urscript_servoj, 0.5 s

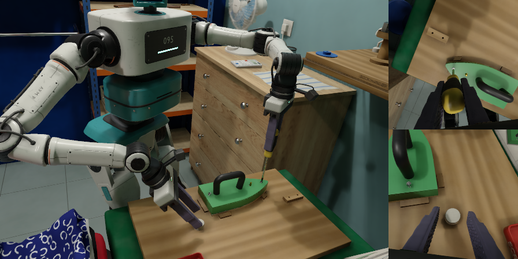R joints 13 63 -41 120 -130 45 6, 441 -208 768, 47 40 -79, 65 -76 0, 51. L joints 90 17 -88 76 -90 91 61, 525 66 918, 0 0 -100, 4 -100 0, 29. Torso joints 343. Base. Camera 762 -738 1395, -48 73 -49, 81 58 7
servoj([0.2285, 1.0943, -0.7208, 2.0884, -2.2741, 0.7792, 0.1098]) # right
rq_move(153) # right
servoj([1.5730, 0.3003, -1.5431, 1.3280, -1.5766, 1.5935, 1.0687]) # left
rq_move(198) # left
set_torso([0.343])
set_base([0.000, 0.000, 0.0000])

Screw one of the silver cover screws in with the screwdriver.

servoj([0.2351, 1.0996, -0.7261, 2.0917, -2.2720, 0.7787, 0.1144]) # right
servoj([1.5924, 0.2995, -1.5660, 1.3269, -1.5521, 1.5846, 2.2500]) # left
rq_move(255) # left
set_torso([0.341])
set_base([0.000, 0.000, -0.0001])
